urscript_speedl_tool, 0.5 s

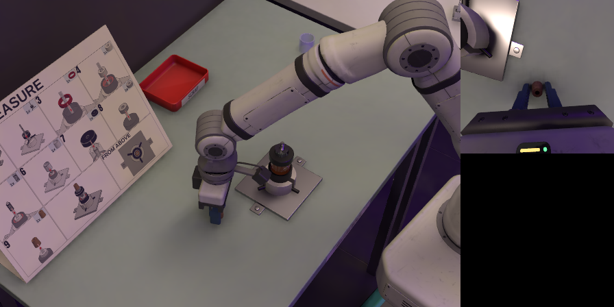R -24 1092 781, 0 100 0, -21 0 -98, 31. Base. Camera 1108, 0 76 65, 100 0 0

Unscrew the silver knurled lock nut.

speedl(in_tool([-0.001, 0.000, -0.057, 0.00, 0.00, 0.04]), a=5)
rq_move(184)
set_base([0.000, 0.000, 0.000])
